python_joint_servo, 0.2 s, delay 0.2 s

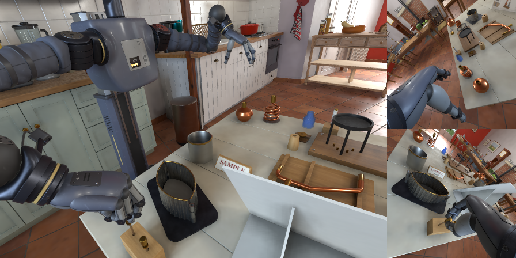R joints 67 83 -79 79 130 -56 -69, 500 -488 875, 7 8 -99, 66 74 11, 5, tips 15 36 124, 24 55 125, 7 57 125, -10 40 59, -21 40 53. L joints 58 61 -36 129 61 -97 51, 473 264 1019, 0 0 -100, -100 0 0, 96, tips 15 12 123, 21 -106 124, 4 -106 125, -12 -107 122, -28 -104 102. Torso joints 642. Camera 757 -617 1181, -47 74 -48, 87 49 -9
right.servo_j([1.173, 1.451, -1.380, 1.386, 2.274, -0.972, -1.204])
right.gripper.move(0.005)
right.move_thumb(0.015, 0.036, 0.124)
right.move_index(0.024, 0.055, 0.125)
right.move_middle(0.007, 0.057, 0.125)
right.move_ring(-0.010, 0.040, 0.059)
right.move_little(-0.021, 0.040, 0.053)
left.servo_j([1.005, 1.072, -0.631, 2.254, 1.072, -1.699, 0.894])
left.gripper.move(0.096)
left.move_thumb(0.015, 0.012, 0.123)
left.move_index(0.021, -0.106, 0.124)
left.move_middle(0.004, -0.106, 0.125)
left.move_ring(-0.012, -0.107, 0.122)
left.move_little(-0.028, -0.104, 0.102)
torso.move(0.642)

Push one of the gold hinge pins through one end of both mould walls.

right.servo_j([1.298, 1.373, -1.283, 1.391, 2.142, -1.140, -1.033])
right.gripper.move(0.000)
right.move_thumb(0.016, 0.045, 0.122)
right.move_index(0.023, 0.051, 0.124)
right.move_middle(0.006, 0.053, 0.123)
right.move_ring(-0.010, 0.041, 0.058)
right.move_little(-0.021, 0.041, 0.052)
left.servo_j([1.005, 1.071, -0.631, 2.252, 1.071, -1.698, 0.893])
